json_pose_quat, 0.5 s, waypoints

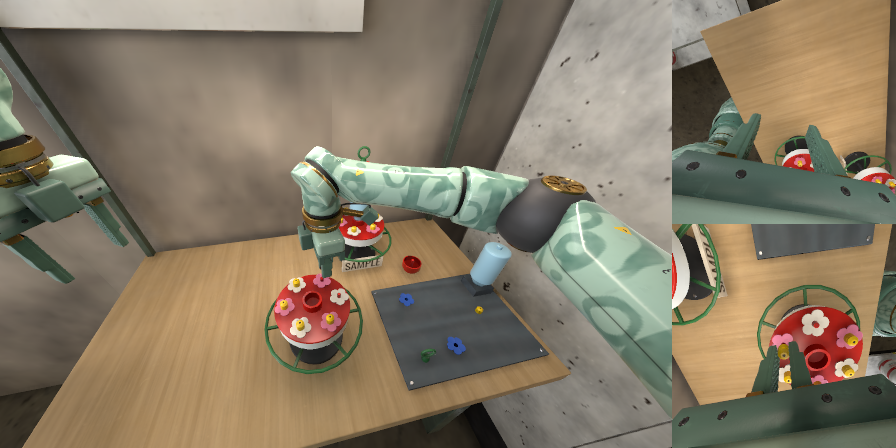R 478 23 175, 0 0 -100, -95 -31 0, 14. L 379 340 316, 1 0 -100, 95 -32 1, 60. Base. Head 0 38. Camera 160 0 541, 79 0 -61, 0 -100 0
{"right": {"position": [0.478, 0.023, 0.175], "rotation": [0.000, 0.808, -0.589, 0.000], "gripper": 0.014}, "left": {"position": [0.379, 0.340, 0.316], "rotation": [0.004, 0.811, 0.585, 0.004], "gripper": 0.060}, "base": [0.000, 0.000, 0.000], "head": [0.000, 0.661]}

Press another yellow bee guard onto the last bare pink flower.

{"right": {"position": [0.477, 0.031, 0.157], "rotation": [-0.005, 0.808, -0.589, 0.000], "gripper": 0.000}, "head": [-0.003, 0.661]}
